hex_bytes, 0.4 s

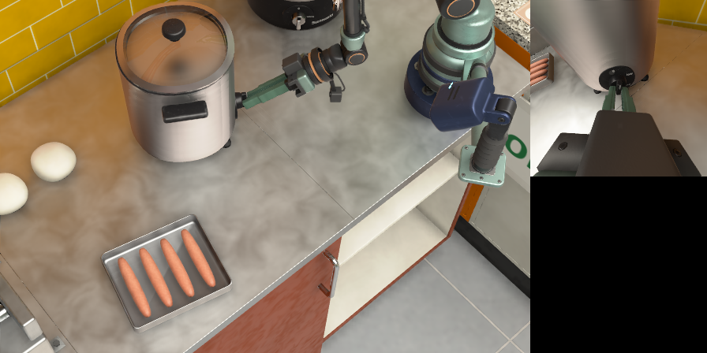R -16 1419 1048, -85 50 -14, 2 31 95, 11. Camera 1471, 1 85 52, 100 -1 0

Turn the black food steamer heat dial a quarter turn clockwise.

7E57C380493598FCAFE7E
